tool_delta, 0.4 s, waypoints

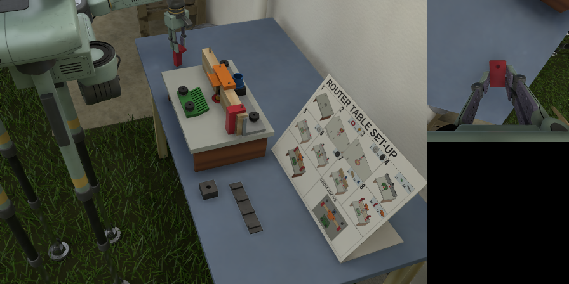R -137 916 1464, 0 100 0, -76 0 -65, 30. Base. Camera 1030, 0 71 70, 100 -1 0

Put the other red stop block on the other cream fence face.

R582526414500500447490 B500500500
